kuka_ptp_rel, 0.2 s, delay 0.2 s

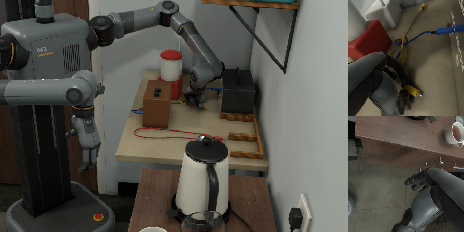R joints 72 63 -61 93 -97 97 -144, 503 -170 105, -55 -18 -82, 83 4 -56, 96, tips 17 -13 122, 29 106 124, 6 107 124, -18 107 121. L joints 72 94 -95 94 -90 94 3, 407 479 0, 17 18 -97, 96 -26 12, 0, tips 13 -35 107, 25 -54 109, 6 -45 63, -14 -43 56. Torso joints 577. Base. Camera 1423 -713 798, -61 63 -48, 70 72 5

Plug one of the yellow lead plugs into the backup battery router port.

L: SET_thumb({thumb_x -0.5, thumb_y 10.1, thumb_z 3.4})
L: SET_index({index_x 1.5, index_y -11.6, index_z 4.0})
L: SET_middle({middle_x 0.0, middle_y 1.5, middle_z 4.9})
L: SET_ring({ring_x -0.1, ring_y 1.6, ring_z 4.3})
